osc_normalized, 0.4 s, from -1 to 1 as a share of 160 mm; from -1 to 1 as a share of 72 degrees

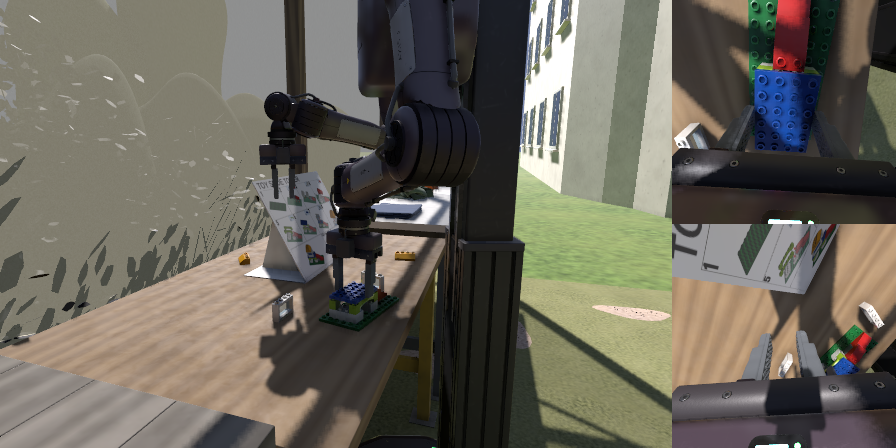R 320 -188 981, 0 0 -100, -98 -19 0, 26. L 146 0 802, 0 0 -100, -86 51 0, 63. Base. Camera 147 837 1106, 4 -98 -19, -100 -4 -1

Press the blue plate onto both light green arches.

[0.000, 0.000, 0.000, 0.000, 0.000, 0.000, 0.52, -0.007, 0.014, -0.021, -0.004, 0.000, -0.007, 0.04, 0.000, 0.000, 0.000]
